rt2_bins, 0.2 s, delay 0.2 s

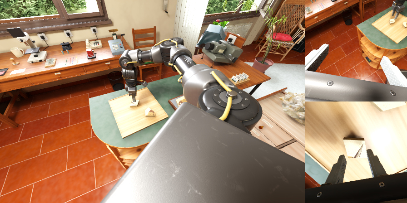R 546 -425 85, 0 0 -100, -69 73 0, 44. L 554 237 484, 45 -67 -59, -89 -34 -30, 110. Base. Head -52 49. Camera 98 -62 691, 41 -52 -75, -79 -62 0

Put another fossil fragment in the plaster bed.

0 128 128 121 127 128 128 89 128 128 128 128 128 128 0 128 128 128 128 128
